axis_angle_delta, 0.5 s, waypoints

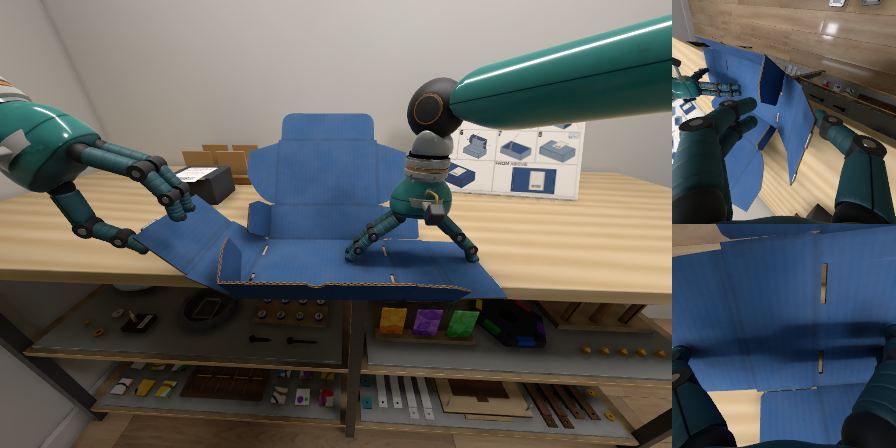R 502 -127 -2, -9 1 -100, 6 100 1, 126, tips 0 -103 126, 12 102 128, -12 102 129. L 434 218 111, 7 -60 -80, -9 79 -61, 61, tips 0 40 146, 12 -37 146, -12 -38 147. Base. Head 0 30. Camera 198 0 247, 87 0 -50, 0 -100 0

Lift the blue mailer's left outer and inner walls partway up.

right position: -0.3 -0.2 -0.8; rotation: -0.95 0.26 0.16 2.1; thumb: 0.0 0.2 0.1; index: 0.0 0.1 -0.1; middle: 0.0 -0.7 0.5
left position: -0.2 -7.3 3.1; rotation: 0.99 0.09 -0.14 20.1; gripper: 6.0; thumb: 0.0 -0.1 -0.1; index: 0.0 0.0 0.0; middle: 0.0 0.1 0.0
base: 0.0 0.0 0.0
